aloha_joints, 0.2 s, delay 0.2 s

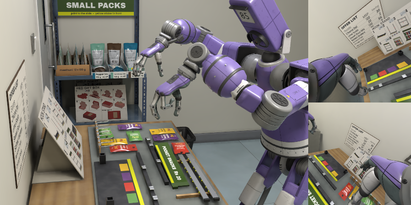R joints 27 102 15 121 93 -60 37, 443 -315 351, 11 13 -99, 99 4 12, 96, tips 15 -12 123, 21 106 124, 4 106 125, -13 107 122. L joints 106 28 -60 98 55 -98 52, 564 69 314, 0 1 -100, -100 9 0, 52, tips 15 -13 124, 24 -78 126, 6 -81 125, -10 -40 66. Torso joints 470. Base. Camera 1155 1153 757, -43 -85 -31, -90 44 2
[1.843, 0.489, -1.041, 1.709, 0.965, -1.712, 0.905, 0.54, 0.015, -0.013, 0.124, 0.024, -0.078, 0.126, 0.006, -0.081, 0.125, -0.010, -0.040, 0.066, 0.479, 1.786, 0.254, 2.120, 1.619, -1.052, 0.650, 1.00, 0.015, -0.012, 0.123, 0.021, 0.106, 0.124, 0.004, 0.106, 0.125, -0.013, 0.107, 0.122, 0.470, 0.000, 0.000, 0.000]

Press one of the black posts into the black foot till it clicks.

[1.673, 0.412, -1.156, 1.691, 0.792, -1.530, 0.935, 0.29, 0.015, -0.026, 0.124, 0.024, -0.067, 0.126, 0.006, -0.069, 0.125, -0.010, -0.040, 0.066, 0.496, 1.777, 0.250, 2.123, 1.616, -1.069, 0.648, 1.00, 0.015, -0.012, 0.123, 0.021, 0.106, 0.124, 0.004, 0.106, 0.125, -0.013, 0.107, 0.122, 0.469, 0.000, 0.000, 0.000]
